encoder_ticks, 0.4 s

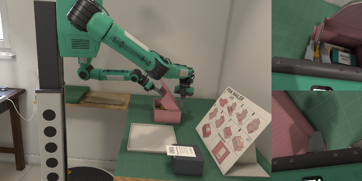R joints 56 -2 -73 47 53 -80 -7, 657 43 86, -2 -1 -100, 82 -57 -1, 0. L joints -7 20 -22 110 -7 -41 32, 553 186 123, 84 -14 -52, -12 -99 8, 13. Torso joints 795. Base. Camera 134 -1263 577, 16 94 -29, 99 -15 5
2685,2022,1218,2588,2656,1135,1964,0,1969,2273,1795,3303,1963,1586,2415,13,795,0,0,2048

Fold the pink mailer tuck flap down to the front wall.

2674,2008,1176,2603,2625,1171,2000,0,1922,2357,1784,3382,1978,1586,2377,25,796,0,0,2048
